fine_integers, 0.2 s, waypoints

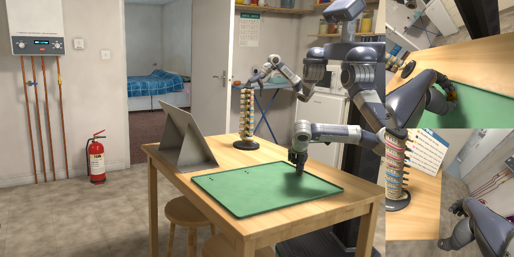R 352 -422 1005, 0 0 -100, 100 0 0, 74, tips 15 4 125, 21 92 126, 4 94 125, -12 94 122, -28 95 107. L 288 226 762, 0 0 -100, 32 95 0, 22, tips 15 -27 125, 24 -64 126, 6 -64 126, -10 -40 66, -21 -39 59. Base. Camera 822 1497 1275, -5 -97 -25, -100 5 1
35165,-42162,100507,-22201,-22194,18,7413,1511,398,12484,2096,9195,12563,403,9427,12531,-1243,9418,12163,-2818,9529,10693,28779,22599,76168,5026,30983,4,2165,1535,-2733,12532,2370,-6397,12569,647,-6398,12644,-961,-3992,6590,-2104,-3933,5927,0,0,0

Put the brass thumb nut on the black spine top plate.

35171,-42148,100509,-22201,-22196,11,7745,1513,64,12454,2097,9328,12564,396,9408,12533,-1252,9438,12167,-2815,9535,10723,28774,22614,76143,5024,30982,9,631,1584,-3772,12224,2321,-6045,12420,646,-5863,12382,-967,-4018,6508,-2153,-3933,5897,-3,-3,-1
